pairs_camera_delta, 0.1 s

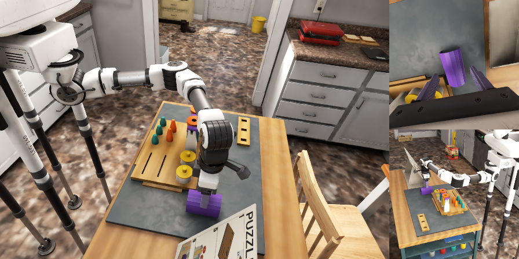R 33 180 676, -7 75 65, -16 64 -75, 73. Base. Camera 672, 7 -75 -66

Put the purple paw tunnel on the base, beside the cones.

position x=+0 y=+9 z=+9 rotation rx=-0.1 ry=+0.0 rz=-0.2
